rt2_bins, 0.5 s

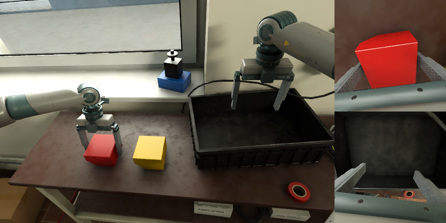R 638 -340 215, 0 0 -100, 0 -100 0, 128. L 545 234 33, -26 0 -97, 0 -100 0, 128. Camera 108 -147 684, 71 15 -68, 12 -99 -9

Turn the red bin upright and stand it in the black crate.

0 128 128 128 128 128 128 0 128 128 128 129 128 129 52
